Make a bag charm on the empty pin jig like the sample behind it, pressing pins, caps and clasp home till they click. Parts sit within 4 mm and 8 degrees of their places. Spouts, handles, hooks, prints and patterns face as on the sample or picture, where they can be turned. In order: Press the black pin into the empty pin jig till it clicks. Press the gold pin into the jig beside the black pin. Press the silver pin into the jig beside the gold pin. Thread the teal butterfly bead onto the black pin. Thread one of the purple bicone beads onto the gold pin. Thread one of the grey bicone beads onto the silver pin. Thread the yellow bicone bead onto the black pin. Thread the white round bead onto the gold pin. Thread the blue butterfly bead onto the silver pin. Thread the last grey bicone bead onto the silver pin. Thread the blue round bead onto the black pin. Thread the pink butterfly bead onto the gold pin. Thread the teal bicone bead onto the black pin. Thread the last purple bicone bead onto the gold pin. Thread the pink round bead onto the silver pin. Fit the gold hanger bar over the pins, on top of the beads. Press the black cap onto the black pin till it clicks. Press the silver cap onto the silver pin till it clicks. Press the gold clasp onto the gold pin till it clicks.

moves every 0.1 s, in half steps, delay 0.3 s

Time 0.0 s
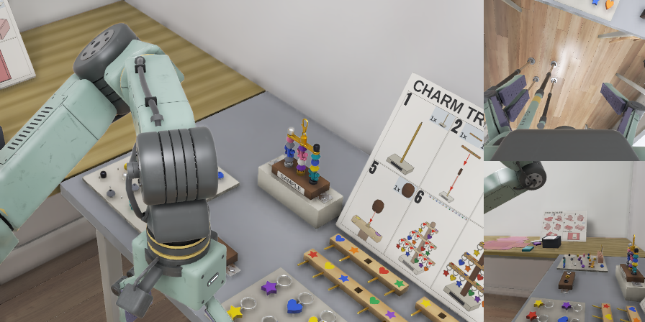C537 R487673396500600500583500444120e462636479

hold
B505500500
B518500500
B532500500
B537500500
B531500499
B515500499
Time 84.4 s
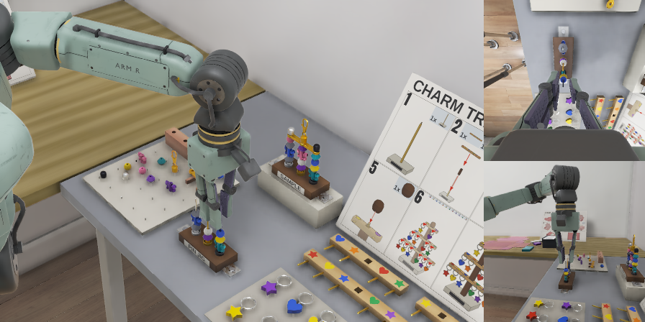C537 R494704493500600500577499564017e406643511

R445526590500506500500e446532494
R447528589500506500500e452528493
R445532590501506502500e458524491
R445530590501506502500e463524491
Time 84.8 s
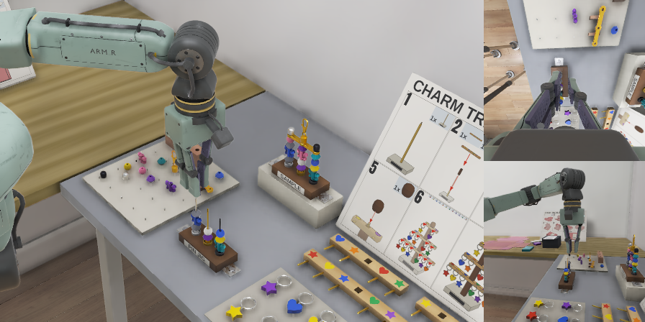C537 R483706511501600500580500560013e393648510

R446530592501506502500e466524492
R446530592502506499500e471526493
R446530588503504501500e479524496
R449530584503504501500e485522497
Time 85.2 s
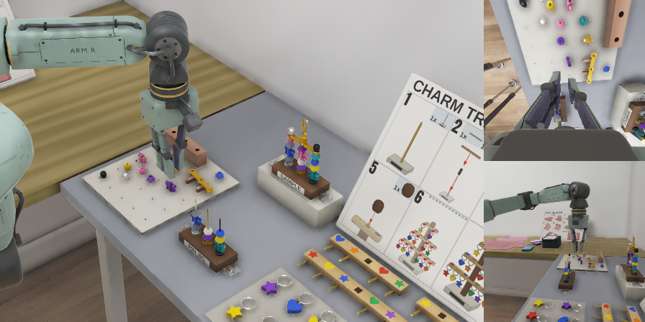C537 R471713532500600499582500557013e384654508

R455530578503506501500e490520499
R469526554502506499500e496516500
R483522530
R495512512501502502500
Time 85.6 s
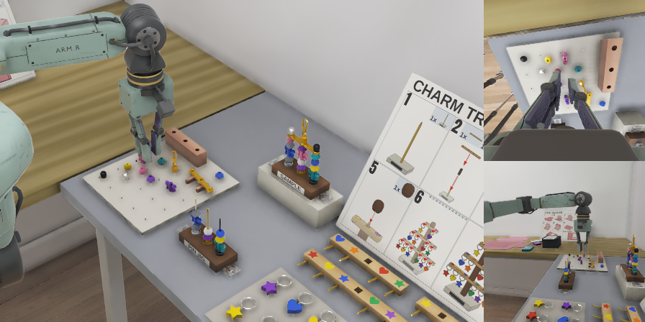C537 R460719550500600500585500553013e380659507

hold
hold
R500500500
hold
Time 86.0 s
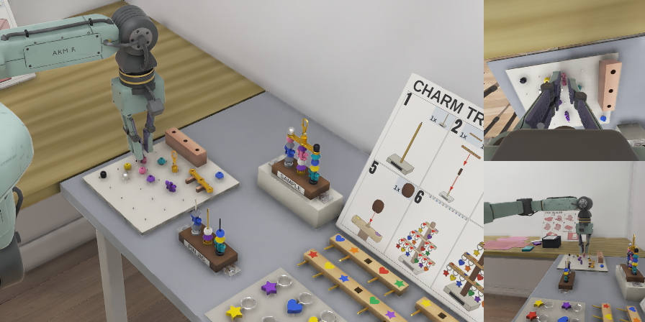C537 R458722554500600500586500552013e380661508

R500508500
R500514500
R500514500
R499512498
hold
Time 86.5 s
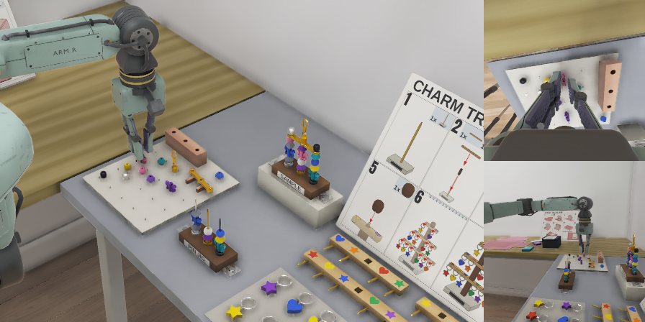C537 R458723554500600500586500552013e380662508

R500502500
R501500502500502500493
hold
hold
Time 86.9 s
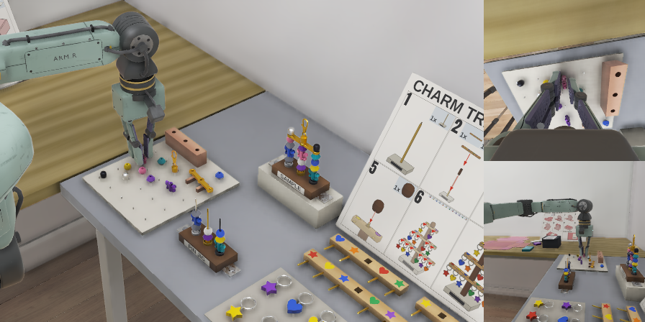C537 R457725554500600500586500552013e380663508

hold
hold
R500500500500500500497
R501498497
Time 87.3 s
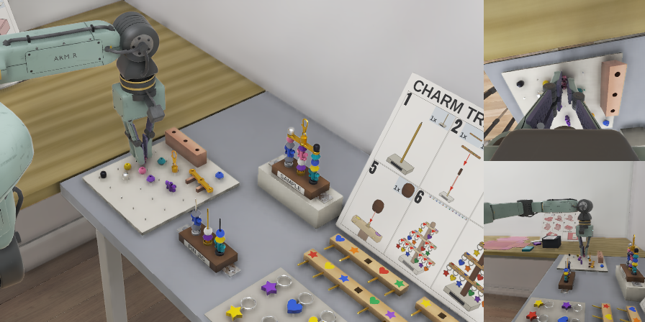C537 R458725554500600500586500551008e380663508

R503486494500498500500
R507472487500496500500
R522462462500496500500
R537460435500494500500e506472499
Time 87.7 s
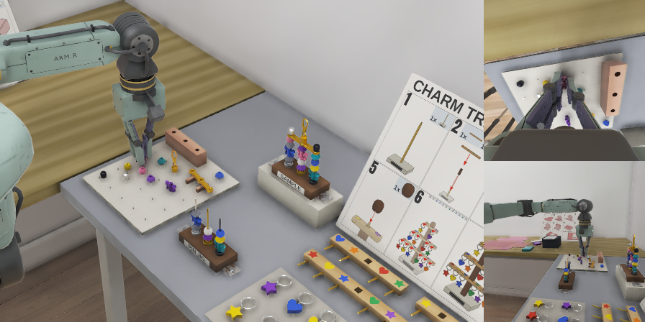C537 R458725554500600500586500551007e380662508

R546464419500494500500e509470500
R551464411500494500500e514470501
R550468414499494498500e520472503
R550468414499494498500
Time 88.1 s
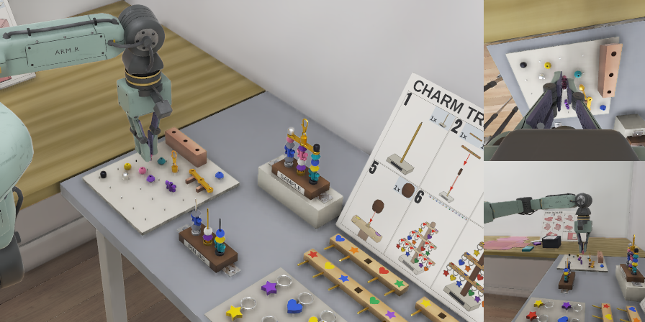C537 R463717543500600500584500555007e381657507

R551468411497494499500
R551466411498494501500
R549466412498494501500e543468508
R550468414497494499500e547466506
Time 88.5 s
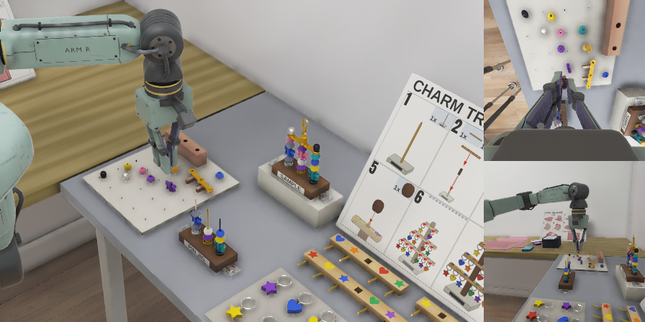C537 R475709524500600501581499558007e387651508

R548474418499494498500
R545482424499494498500
R529498449498494501500
R517510472
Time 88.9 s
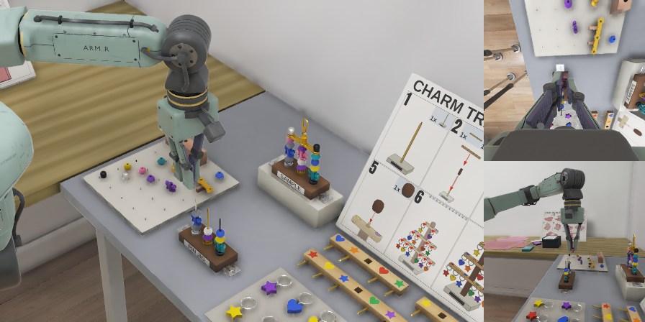C537 R486702505500600501578500562007e397644510

R506510490
R501504497499500498500
hold
hold
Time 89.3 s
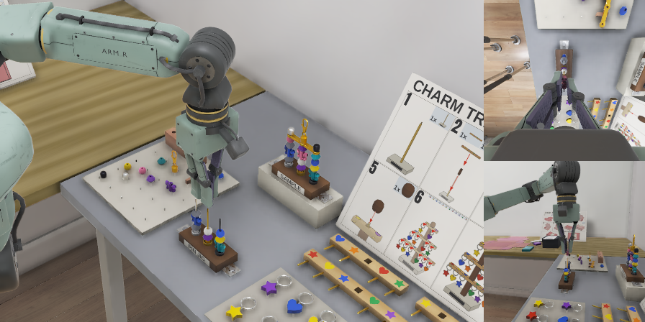C537 R491702495499600501576500564007e403642511

R501504502
R501506502
R500510500500502500500
R500514500
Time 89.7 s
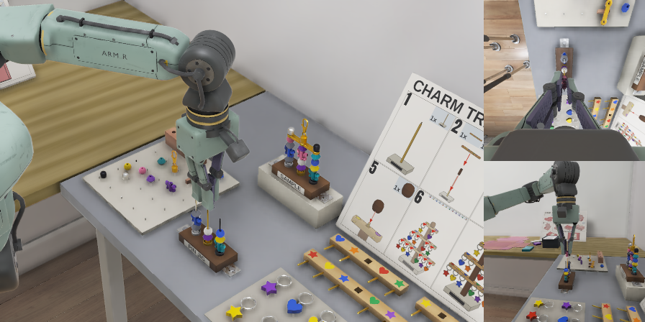C537 R491702495500600500576500565007e402643511

R500526500
R500536500
R500540500
R500536500e502510503
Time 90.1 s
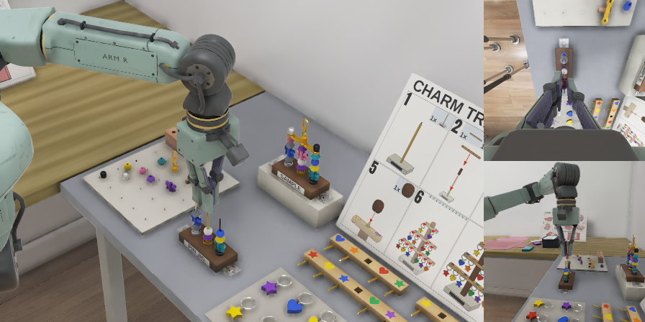C537 R491705495500600500577500564007e402645511

R500526500
R500514500500500500506
hold
hold
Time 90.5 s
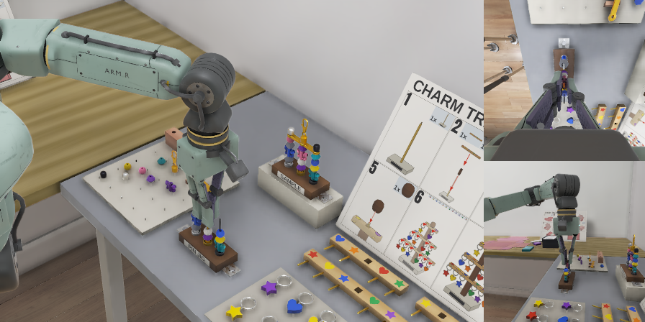C537 R491713495500600500577500564007e403648512

hold
hold
hold
R500482500
